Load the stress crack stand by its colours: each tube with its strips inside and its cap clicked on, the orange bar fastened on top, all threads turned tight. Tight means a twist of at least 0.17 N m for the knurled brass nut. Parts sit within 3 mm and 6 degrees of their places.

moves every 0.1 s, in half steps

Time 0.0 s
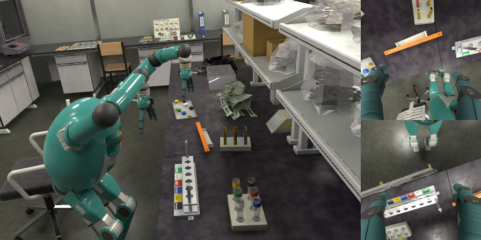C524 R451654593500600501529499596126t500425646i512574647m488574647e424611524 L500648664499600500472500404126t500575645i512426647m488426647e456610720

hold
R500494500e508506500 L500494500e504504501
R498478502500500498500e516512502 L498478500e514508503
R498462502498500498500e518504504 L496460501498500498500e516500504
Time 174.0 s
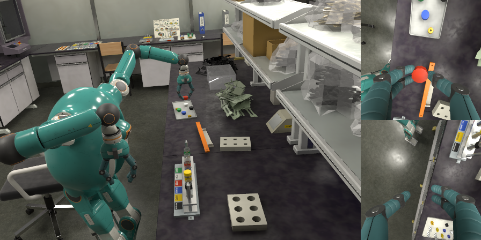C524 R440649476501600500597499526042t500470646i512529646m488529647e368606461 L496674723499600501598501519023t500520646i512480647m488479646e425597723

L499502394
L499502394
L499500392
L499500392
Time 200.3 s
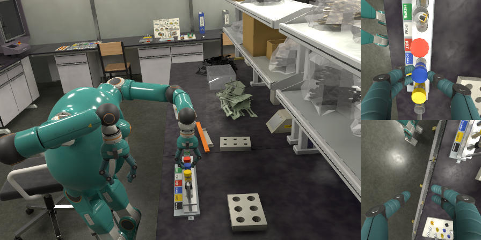C524 R440649476501600500597499526042t500470646i512529646m488529647e368606461 L495689551494600500600506496024t500520644i512479646m488479646e485633624

L500484500t500502500i500497500m500497500
L500466500t500503500i500496500m500496500
L498444499t500509501i500491500m500492500
L498428499503500499500i500493500m500494500
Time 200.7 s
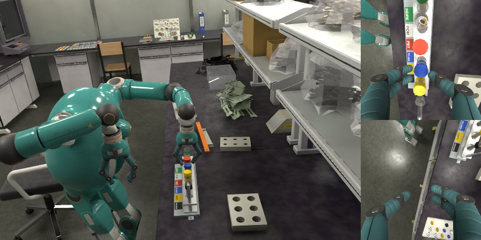C524 R440649476501600500597499526042t500470646i512529646m488529647e368606461 L495682551494600500600506496033t500525644i512474647m488474646e485629624

L500420500
L500430500499500496500
L502472501500500494500t500502500m500499500
L500510500500500494500
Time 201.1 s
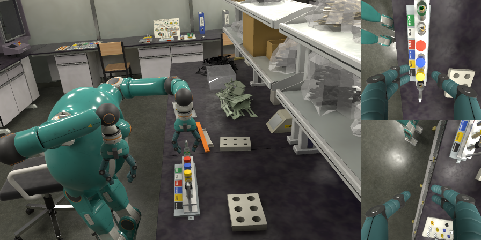C524 R440649476501600500597499526042t500470646i512529646m488529647e368606461 L495669551497600501600503496043t500530645i512470647m488470646e484621623

L498518499499500496500
L500506500
hold
hold
hold
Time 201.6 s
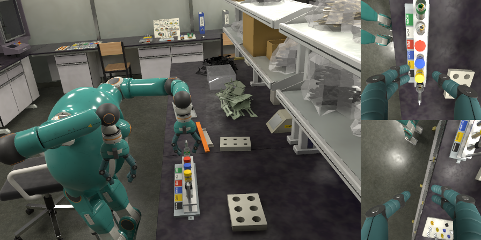C524 R440649476501600500597499526042t500470646i512529646m488529647e368606461 L495671551500600501600500496045t500532645i512470647m488470646e485622624

B499503500
B497509500
B494515500
B492520500
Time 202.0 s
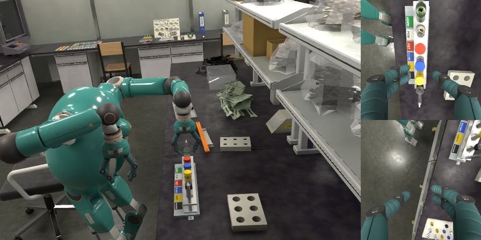C524 R440649480501600501597499526042t500470646i512529646m488529647e368606464 L495672554500600501600501496045t500532645i512470647m488470646e484622627

B490525500
B488528499
B487531499
B487534500
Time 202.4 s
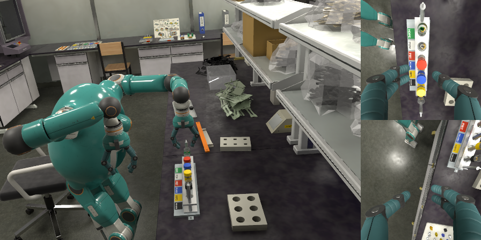C524 R439649493501600501597499526042t500470646i512529646m488529647e366606477 L494671567500600501600500496045t500532645i512470647m488470646e483622640

B486535500
B486534499
B487533499
B488531500
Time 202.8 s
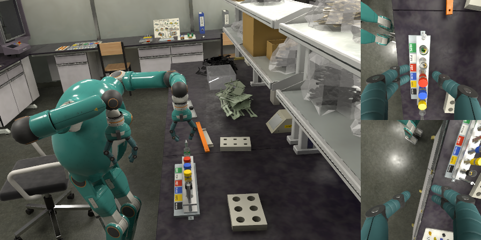C524 R437649508501600500597499525042t500470646i512529646m488529647e365606494 L492671582500600500600500496045t500532645i512470647m488470646e482622657

B489528500
B490524500
B492519500
B495514500
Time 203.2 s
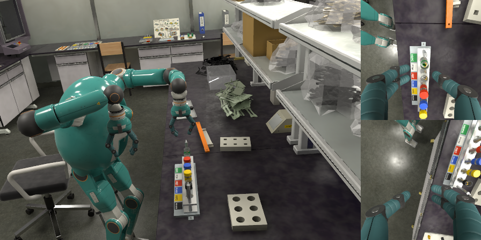C524 R436649522501600500597499525042t500470646i512529646m488529647e364606506 L491671596500600500600500496045t500532645i512470647m488470646e481622668

B497508499
hold
hold
hold
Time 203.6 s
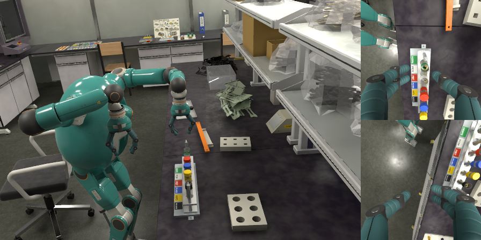C524 R436649523501600500597499525042t500470646i512529646m488529647e363606508 L491671598500600501600500496045t500532645i512470647m488470646e481622670

E493500
E480500
E473500
E478500
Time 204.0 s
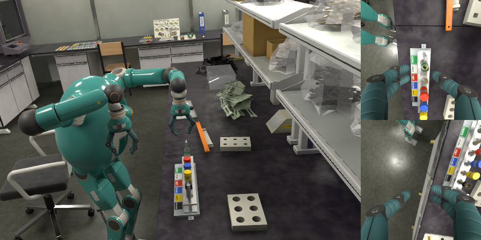C524 R436649523501600500597499525042t500470646i512529646m488529647e363606508 L491671598500600501600500496045t500532645i512470647m488470646e481622670

hold
hold
hold
hold
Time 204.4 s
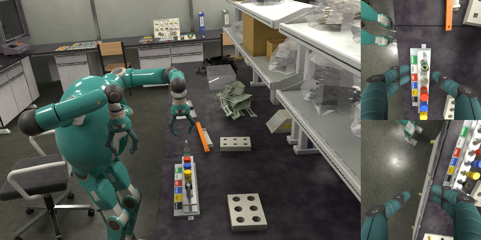C524 R436649523501600500597499525042t500470646i512529646m488529647e363606508 L491671598500600501600500496045t500532645i512470647m488470646e481622670

hold
hold
L500506525
L502510554500502500500
L504514581500504500500
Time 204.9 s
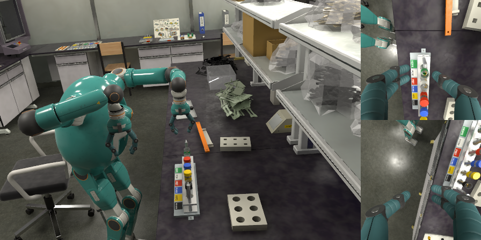C524 R436649523501600500597499525042t500470646i512529646m488529647e363606508 L491673605500600500600500495045t500532645i512470647m488470646e483623676

L502518597500506500500
L502520605
L502518605500504502500
L502518605501506502500
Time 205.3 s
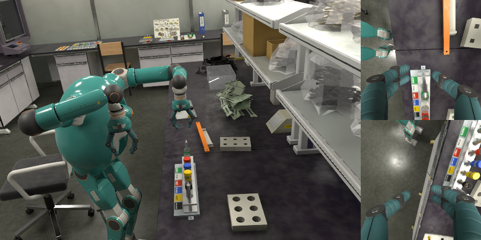C524 R436649523501600501597499525042t500470646i512529646m488529647e363606508 L491677629500600500600500491045t500532645i512470647m488470646e486626699

L503520603502506500500
L503520603502504500500
L502520605500504500500
L502518605500506500500
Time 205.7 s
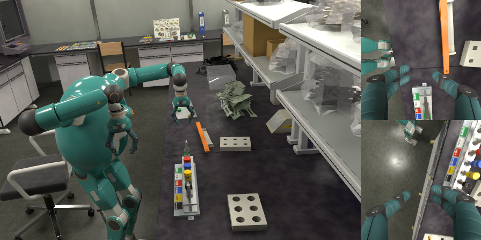C524 R436649523501600501597499525042t500470646i512529646m488529647e363606508 L492681652500600500599500487045t500532645i512470647m488470646e482627722

L503518603501506502500
L503520603501506502500
L503520603500504500500
L502520605500504500500
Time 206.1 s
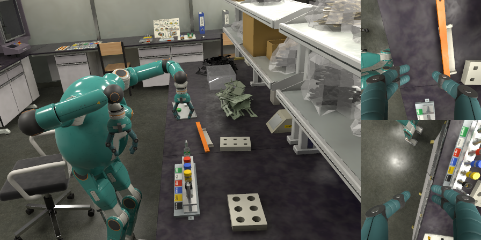C524 R436649523501600501597499525042t500470646i512529646m488529647e363606508 L492686675499600500599501483045t500532645i512470647m488470646e472627743

L502518605500506500500
L502518605502506500500
L503520603502504500500
L503520603500504500500
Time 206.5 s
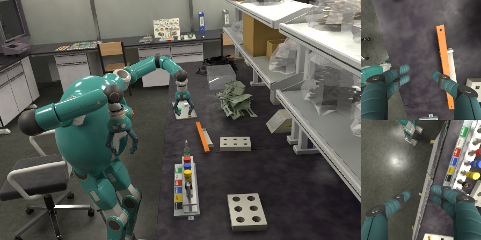C524 R436649523501600501597499525042t500470646i512529646m488529647e363606508 L492690698499600500598501479045t500532645i512470647m488470646e457622760

L502518605500506500500
L503518603
L503520603500504500500
L503520603500506500500
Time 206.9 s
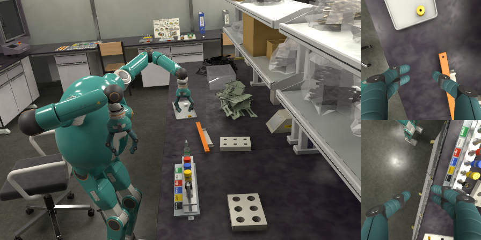C524 R436649523501600500597499525042t500470646i512529646m488529647e363606508 L493694721499600500597501476045t500532645i512470647m488470646e442614768

L502518605500506500500
L503518603500504500500
L502520605502504500500
L503520603502506500500
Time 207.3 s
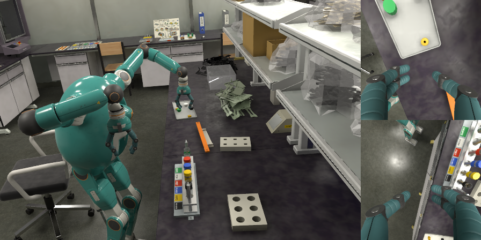C524 R436649523501600500597499525042t500470646i512529646m488529647e363606508 L493698744498600500596502472045t500532645i512470647m488470646e433607771

L503520603500506500500
L503520603500506500500
L502520605500506498500
L502522605
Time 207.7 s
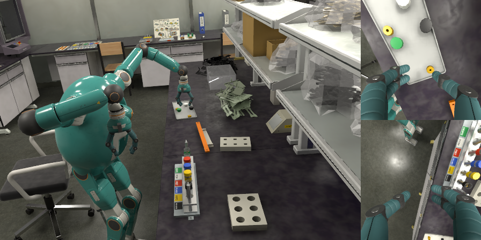C524 R436649523501600500597499525042t500470646i512529646m488529647e363606508 L494703768499600500595501468045t500532645i512470647m488470646e430606771

L503522603502504500500
L503524603502506500500
L503524603500506500500
L501524603500506500500
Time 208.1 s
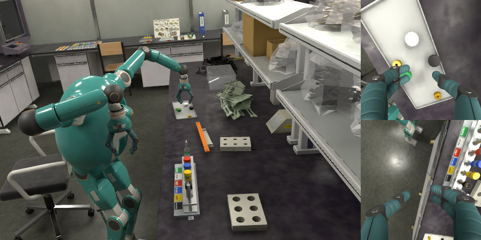C524 R436649523501600500597499525042t500470646i512529646m488529647e363606508 L494708791499600500594501465045t500532645i512470647m488470646e433610772

L502524597500506498500
L503524577502504499500
L502522552502504500500e523534497
L502514527e518516494
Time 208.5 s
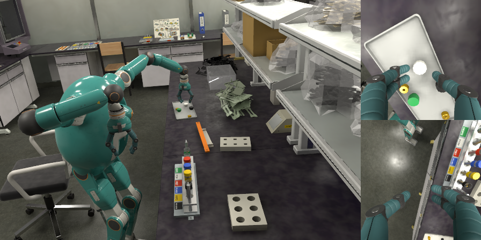C524 R436649523501600500597499525042t500470646i512529646m488529647e363606508 L494713806499600500592501462045t500532645i512470647m488470646e438619772

Le503504497
hold
hold
L498516501
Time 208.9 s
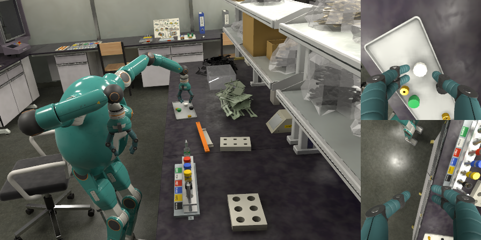C524 R436649523501600500597499525042t500470646i512529646m488529647e363606508 L494713806499600500592501462045t500532645i512470647m488470646e439620771

L498532501
L498528500500500498500
L500516500
hold
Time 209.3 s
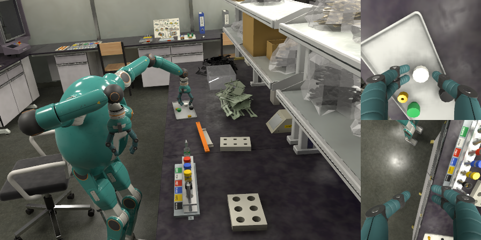C524 R436649523501600500597499525042t500470646i512529646m488529647e363606508 L494718806500600500592500462045t500532645i512470647m488470646e439623771

hold
L500500500
hold
Lt500497500i500504500m500504500
Lt500489500i500512500m500512500
Li500512500
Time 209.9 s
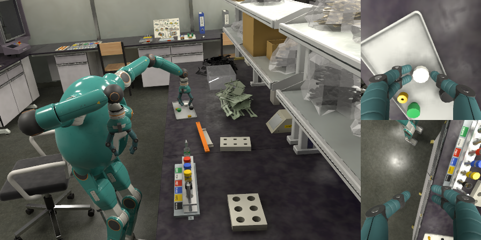C524 R436649523501600500597499525042t500470646i512529646m488529647e363606508 L494718806500600500592500462032t500525645i512476647m488476647e440623771

Lt500490500i500507500m500510500
Lt500497499i500503499m500502499
Lt500494498i500505498m500505498
Lt500489496i500509497m500508497
Lt500489496i500509497
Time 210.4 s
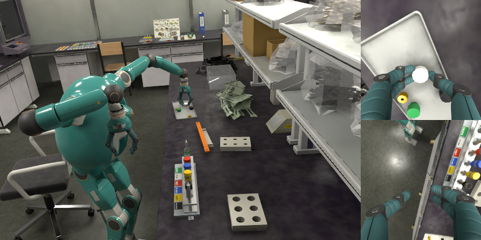C524 R436649523501600500597499525042t500470646i512529646m488529647e363606508 L494718806500600500592500462024t500522645i512480646m488480646e440623771

L500496500t500488496i500510497m500509497
L500478500m500510497
L500454500
L500428500
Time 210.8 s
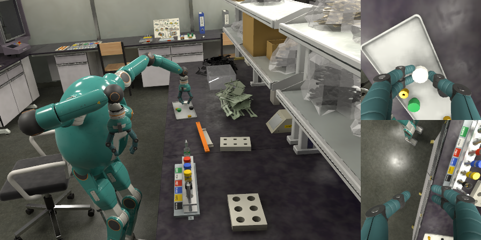C524 R436649523501600500597499525042t500470646i512529646m488529647e363606508 L494713806500600500592500462023t500521645i512481646m488480646e438620772

L500408500
L500400500
L498400500
L500400500
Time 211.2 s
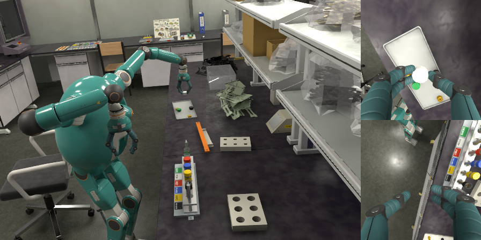C524 R436649523501600500597499525042t500470646i512529646m488529647e363606508 L494692806500600501592500462023t500521645i512481646m488480646e433609772

L500404500
L500422500
L500444500
L500470502
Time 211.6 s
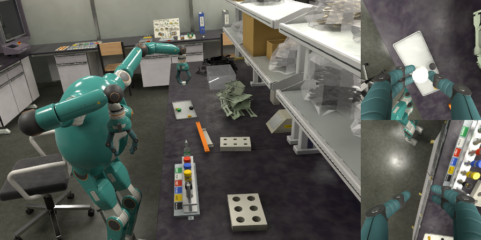C524 R436649523501600500597499525042t500470646i512529646m488529647e363606508 L494675806500600501592500462023t500521645i512481646m488480646e429604771

hold
hold
hold
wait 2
B500499500
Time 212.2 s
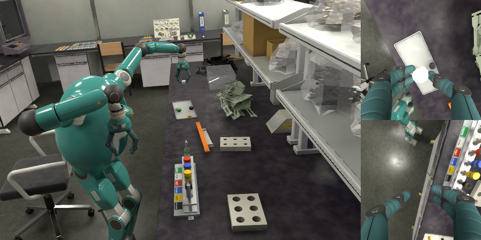C524 R436649523501600500597499525042t500470646i512529646m488529647e363606508 L494674806500600500592500462023t500521645i512481646m488480646e429604771

B502492500
B505483500
B508476500
B509472500
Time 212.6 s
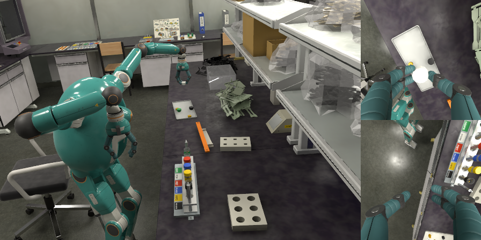C524 R436649515501600500597499525042t500470646i512529646m488529647e363606501 L494674798500600500592500462023t500521645i512481646m488480646e429604764

B509472501
B509475501
B507481500
B504488500
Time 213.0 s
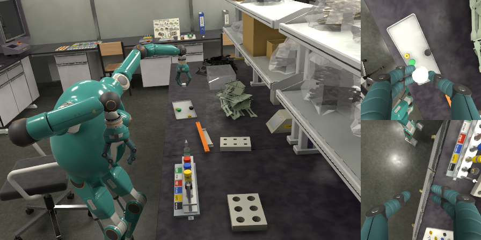C524 R436649504501600501597499525042t500470646i512529646m488529647e364606489 L494673787500600501592500462023t500521645i512481646m488480646e430604753

hold
L499502504
hold
hold
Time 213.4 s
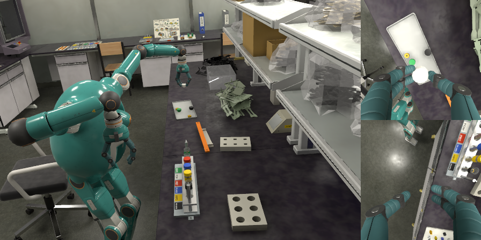C524 R436649504501600500597499525042t500470646i512529646m488529647e364606488 L494674787500600500592500462023t500521645i512481646m488480646e429604752

hold
hold
hold
hold
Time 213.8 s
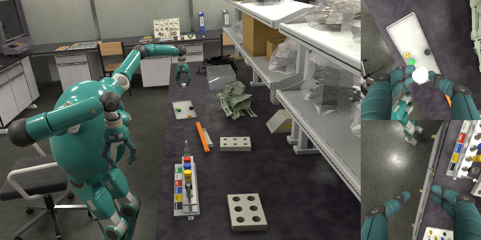C524 R436649504501600500597499525042t500470646i512529646m488529647e364606488 L494674787500600500592500462023t500521645i512481646m488480646e429604752

L500500473
L501498445
L498496419
L498498403
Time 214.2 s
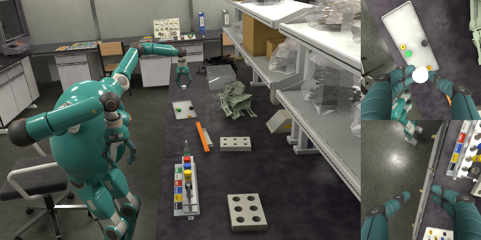C524 R436649504501600500597499525042t500470646i512529646m488529647e364606488 L494673773500600501592500462023t500521645i512481646m488480646e426600751

L500498395
L500498395
L500498393500500502500
L500498393
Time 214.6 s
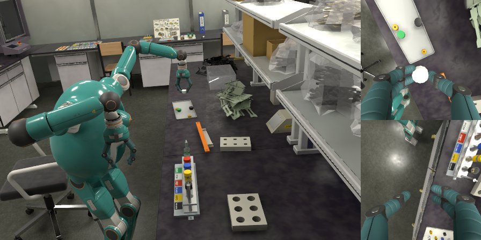C524 R436649504501600500597499525042t500470646i512529646m488529647e364606488 L494673750499600501592501462023t500521645i512481646m488480646e422596750

L500498393
L498498393
L498498393
L500498393
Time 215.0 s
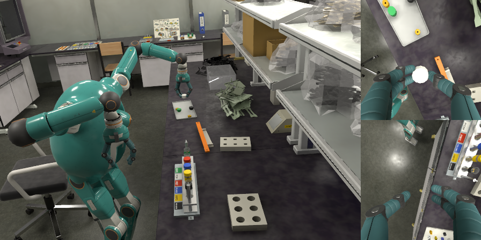C524 R436649504501600500597499525042t500470646i512529646m488529647e364606488 L494673726499600501592501462023t500521645i512481646m488480646e425597750

L502498394
L500498395
L500498393
L500498393500500502500
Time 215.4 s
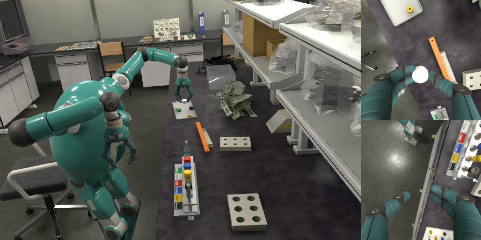C524 R436649504501600500597499525042t500470646i512529646m488529647e364606488 L494672702499600501592501462023t500521645i512481646m488480646e436607750

L500498393e577560479
L500498393e580552465
L500498393e583550454
L500500393
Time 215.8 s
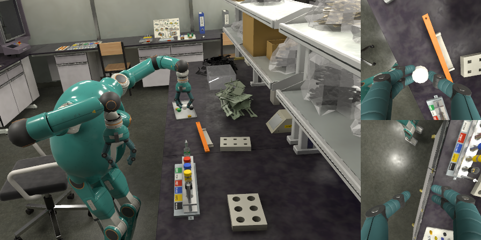C524 R436649504501600500597499525042t500470646i512529646m488529647e364607488 L494672679498600501592502461023t500521645i512481646m488480646e454620743

L502498394
L500498395
L498498393
L500500393e559508415
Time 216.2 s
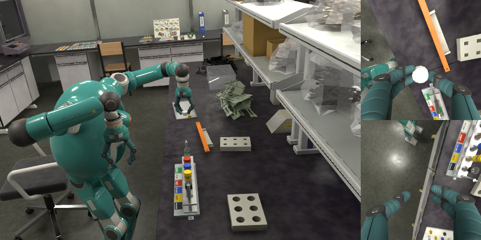C524 R436649504501600500597499525042t500470646i512529646m488529647e364606488 L494672655498600501592502462023t500521645i512481646m488480646e471628726

L500502393e552494411
L500500393e546494408
L500504393e538488406
L500502393e531486404
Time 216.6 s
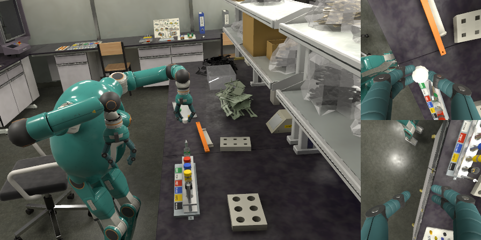C524 R436649504501600500597499525042t500470646i512529646m488529647e364606488 L495672631498600502592502462023t500521645i512481646m488480646e482626705

L500502395e525494401
L498508393500500502500
L500506393
L500508395
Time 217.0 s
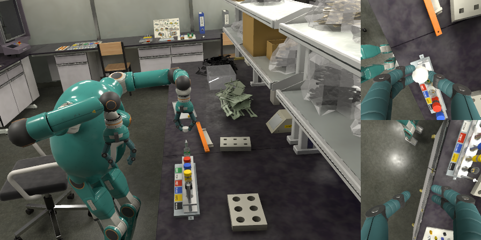C524 R436649504501600500597499525042t500470646i512529646m488529647e364606488 L495673608497600502592503462023t500521645i512481646m488480646e486626682

L500512395
L500516395
L499524397
L501532408
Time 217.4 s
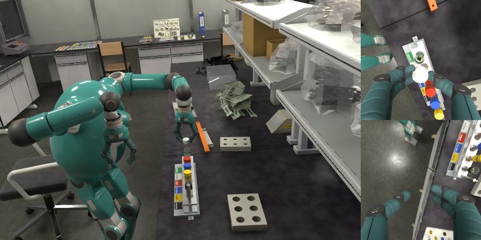C524 R436649504501600500597499525042t500470646i512529646m488529647e364606488 L495678585497600502592503462023t500521645i512481646m488480646e484627659

L501540436
L500542467
L501526488
L500508498
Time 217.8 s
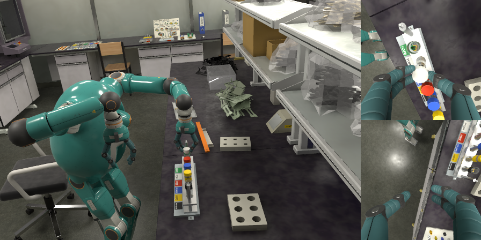C524 R436649504501600500597499525042t500470646i512529646m488529647e364606488 L495684578498600502592503462023t500521645i512481646m488480646e481630649

hold
hold
L500504500503500497500t500484494i500512496m500512496
L499510498504500493500t500474488i500520493m500520493
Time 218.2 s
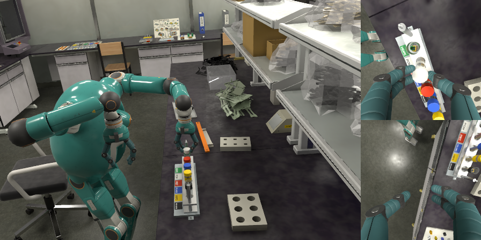C524 R436649504501600500597499525042t500470646i512529646m488529647e364606488 L495685578500600503592501462023t500521645i512481646m488480646e481630649

L499514498t500468482i500526489m500526489
L500516500
L500518502t500469483
L500522500
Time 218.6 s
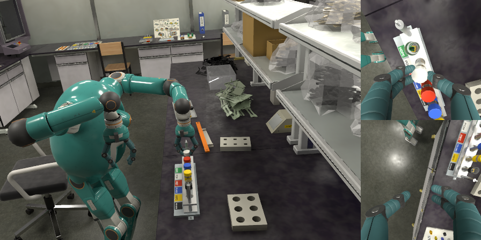C524 R436649504501600500597499525042t500470646i512529646m488529647e364606488 L495689578501600503592500462021t500519644i512481646m488481646e480632649

L500524500
L500530500502500500500
L501532502
L501528502i500527488m500527489
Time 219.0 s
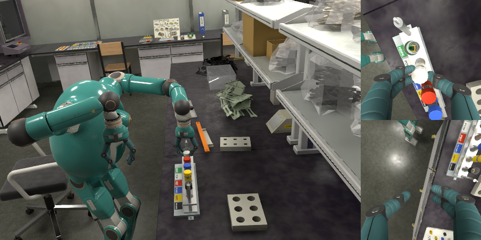C524 R436649504501600500597499525042t500470646i512529646m488529647e364606488 L495690578501600503592500462021t500519644i512481646m488481645e480632649

L501514502
L500500500502496500500
L500494500500478498500
L500490502500458498500
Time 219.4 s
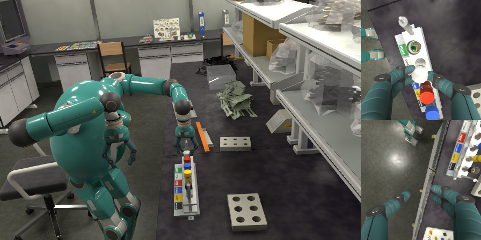C524 R436649504501600500597499525042t500470646i512529646m488529647e364607488 L495689578500600504596501472021t500519644i512481646m488481646e480632649

L500490502500450500500
L500494500500452500500
L500498500500470498500
hold
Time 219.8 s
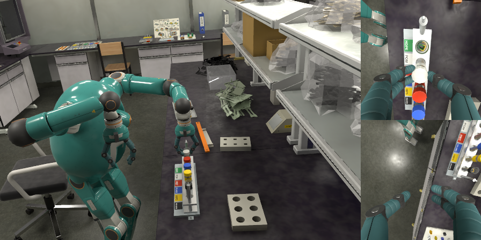C524 R436649504501600500597499525042t500470646i512529646m488529647e364606488 L495688578500600504600500500021t500519644i512481646m488481646e480632649

L502500500
hold
L500500498
L502494492506500501500
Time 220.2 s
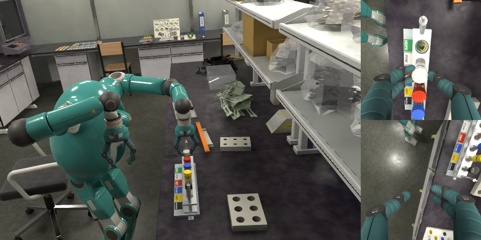C524 R436649504501600500597499525042t500470646i512529646m488529647e364606488 L495688578500600504600500500021t500519644i512481646m488481646e480632648

L503488486514500503500
L503492480520500503500
L501498480520500501500
L500502500500500498500
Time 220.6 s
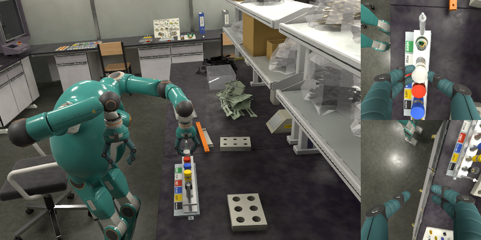C524 R436649504501600500597499525042t500470646i512529646m488529647e364606488 L495686574498599516600502500021t500519644i512481646m488481646e474629636

L501502523478500497500
L502504527476500498500
L500504516485500501500
L499508504
